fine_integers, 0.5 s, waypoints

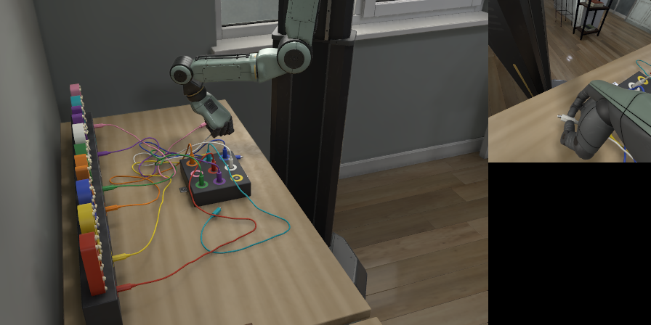R 52 -282 49, -43 -17 -88, 33 89 -33, 0, tips 22 41 128, 25 67 130, 8 54 75, -14 52 67. Base. Camera 1432 187 840, -82 -22 -53, -26 97 -1
5220,-28169,4937,-5557,-26550,3680,43,2237,4130,12786,2494,6747,13039,822,5419,7544,-1373,5207,6677,0,0,0

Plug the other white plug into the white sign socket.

5209,-28714,11403,-8846,-24093,6672,0,2544,5844,11872,2856,5122,12007,824,5429,7546,-1371,5211,6669,-2,0,-1
